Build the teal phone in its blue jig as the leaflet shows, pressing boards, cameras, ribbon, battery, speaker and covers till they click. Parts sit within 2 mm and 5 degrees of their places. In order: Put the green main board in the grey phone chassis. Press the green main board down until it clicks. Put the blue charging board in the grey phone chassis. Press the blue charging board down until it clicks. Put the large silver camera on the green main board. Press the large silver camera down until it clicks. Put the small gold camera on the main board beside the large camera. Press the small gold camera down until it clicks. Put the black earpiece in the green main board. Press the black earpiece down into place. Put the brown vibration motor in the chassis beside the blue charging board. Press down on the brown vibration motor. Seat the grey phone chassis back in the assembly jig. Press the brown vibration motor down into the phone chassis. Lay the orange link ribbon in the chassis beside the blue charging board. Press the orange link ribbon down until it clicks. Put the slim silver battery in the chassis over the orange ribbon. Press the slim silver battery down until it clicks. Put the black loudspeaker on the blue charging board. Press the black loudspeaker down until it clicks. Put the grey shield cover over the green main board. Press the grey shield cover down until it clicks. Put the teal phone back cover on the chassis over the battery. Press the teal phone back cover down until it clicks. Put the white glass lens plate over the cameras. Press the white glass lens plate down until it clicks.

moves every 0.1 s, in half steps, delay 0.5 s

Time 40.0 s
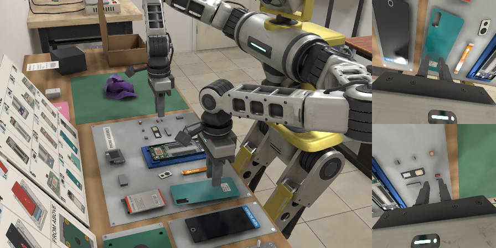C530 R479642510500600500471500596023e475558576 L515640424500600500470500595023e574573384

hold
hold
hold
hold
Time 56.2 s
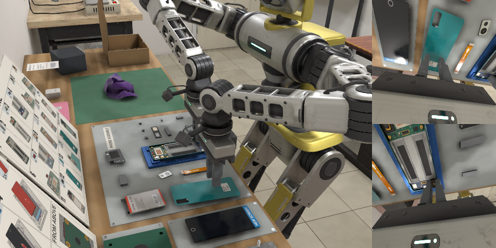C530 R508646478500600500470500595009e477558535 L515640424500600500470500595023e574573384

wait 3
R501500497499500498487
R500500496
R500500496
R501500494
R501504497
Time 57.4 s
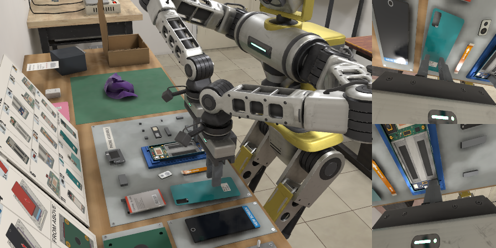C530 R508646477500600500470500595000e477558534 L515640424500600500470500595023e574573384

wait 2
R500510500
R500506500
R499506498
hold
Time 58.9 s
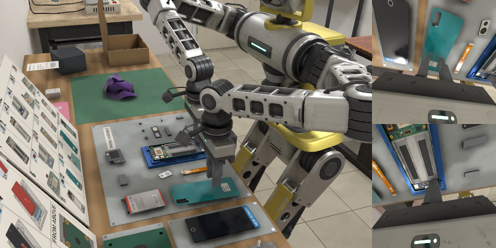C530 R508646477501600501470500595000e478558533 L515640424500600500470500595023e574573384

hold
hold
R497506499
hold
hold
R496506500
R497506502
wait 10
R499506503
hold
hold
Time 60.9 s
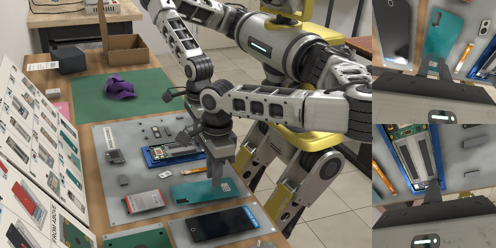C530 R508646477501600500470500595000e478557534 L515640424500600500470500595023e574573384

R500506504
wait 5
R501506502
hold
hold
hold
R502506499
hold
hold
R502506499
hold
hold
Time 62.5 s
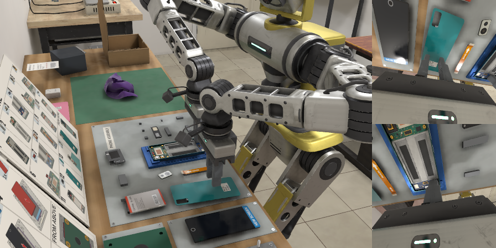C530 R508646477500600500470500595000e478557533 L515640424500600500470500595023e574573384

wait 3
R502502499
R502496499500500500523
R502488499
R498484501
R496488509
R498492504
hold
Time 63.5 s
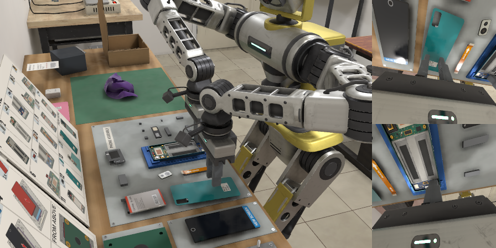C530 R508646477500600500470500595000e478557533 L515640424500600500470500595023e574573384

hold
hold
hold
hold
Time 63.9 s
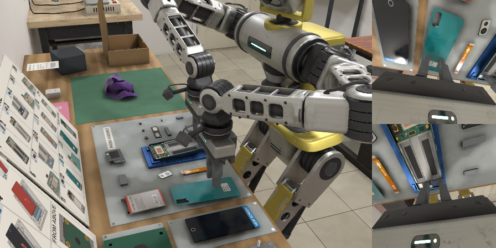C530 R508643477500600500470500595023e478556534 L515640424500600500470500595023e574573384

R500492500
R500486500
R499486498
R495492496500500500540
R482494490503498501540
R469492481504496500540
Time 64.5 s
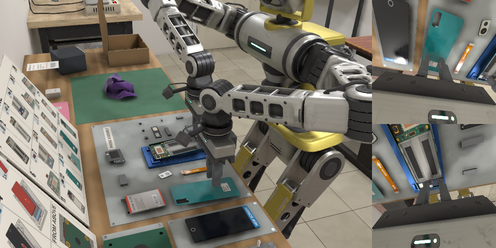C530 R508643477500600500470500595023e478556534 L515640424500600500470500595023e574573384

R455494474506496499525
R448498469506494499500
R453502473507494500500
R464504480506494501500
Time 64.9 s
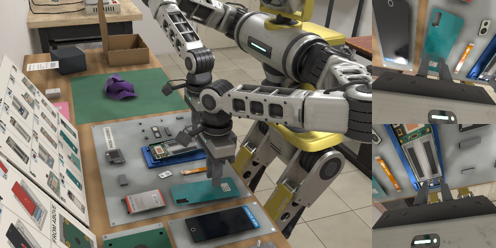C530 R507640476500600500470500595044e478555535 L515640424500600500470500595023e574573384

R481508488
R492508495503498501500
R497506499
R500504500
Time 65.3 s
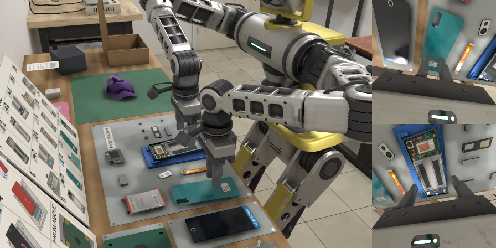C530 R498639470501600505466496594084e478558533 L515640424500600500470500595023e574573384

hold
hold
hold
hold
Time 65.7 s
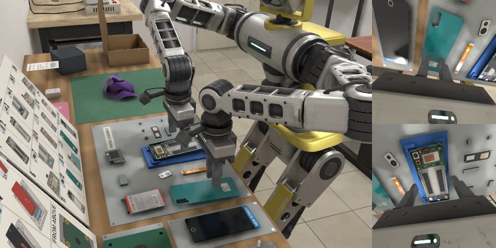C530 R494641468500600508464493593084e478561530 L515640424500600500470500595023e574573384

hold
R507500503
R516500507
R528500511
R533502512
R525506510
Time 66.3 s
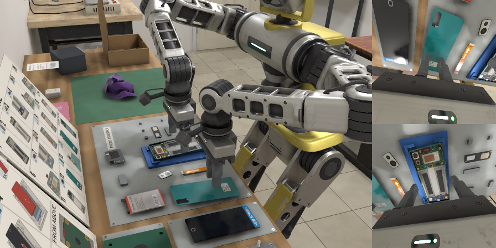C530 R494641468500600508464493593084e478561530 L515640424500600500470500595023e574573384

R512512504e502498496
R504518502e501502494
R500518500e500506496
R500514500
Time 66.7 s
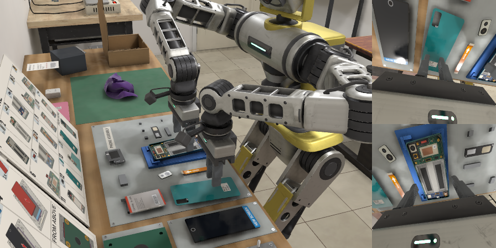C530 R498641470500600508464493593084e478560530 L515640424500600500470500595023e574573384

R500510500
hold
hold
R500500500499502498485
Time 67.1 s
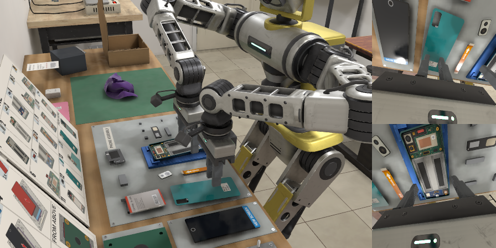C530 R501644471500600508464493593084e479560529 L515640424500600500470500595023e574573384

hold
R500500500500500500500
hold
hold
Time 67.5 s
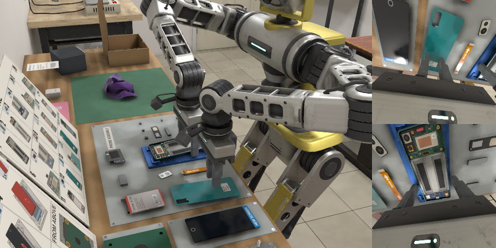C530 R501646471500600508464493593084e479561528 L515641424500600500470500595023e574573384

hold
R500498500
R500496500
R499492498
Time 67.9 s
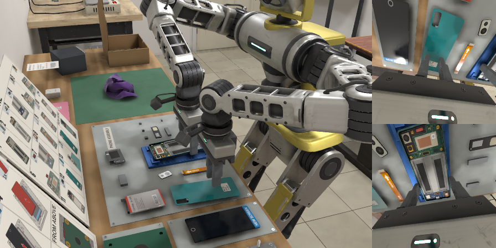C530 R501646471501600508464493593072e478561529 L515640424500600500470500595023e574573384

R499492498497502499500
R499496498496504500500
R501498497496504500500
R501498497496504500500
R501498494494504501500
R500500496494504501500
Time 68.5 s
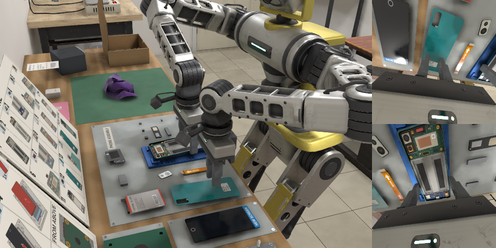C530 R501645471501600508464493593072e478561529 L515640424500600500470500595023e574573384

R500502496496504500500
R500504496
R501504497497502499500
R499504498
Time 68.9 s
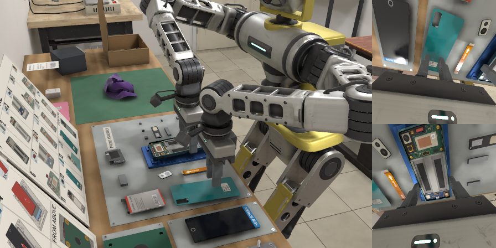C530 R501644470501600504468497595072e478560530 L515640424500600500470500595023e574573384

hold
R500502500
hold
hold
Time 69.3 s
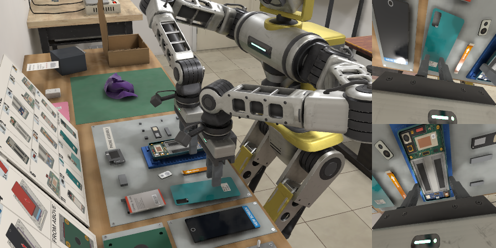C530 R501645469501600501470499595072e478560531 L515640424500600500470500595023e574573384

hold
hold
R500500500499500503500
R501500502
hold
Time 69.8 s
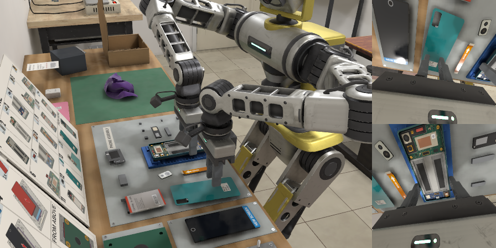C530 R501645469501600500470500595072e478561531 L515640424500600500470500595023e574573384

hold
R500500500
R502502499
R502504499
R500504500
R500504500
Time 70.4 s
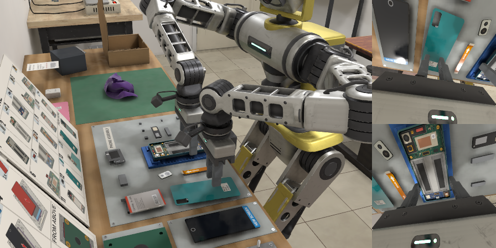C530 R501646469500600500470500595072e478560531 L515640424500600500470500595023e574573384

R500506500
R500508500
hold
hold
hold
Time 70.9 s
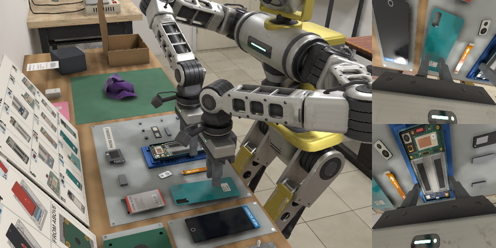C530 R501646469500600500470500595072e478561530 L515640424500600500470500595023e574573384

hold
hold
hold
R500506500
R500504500
R497502499
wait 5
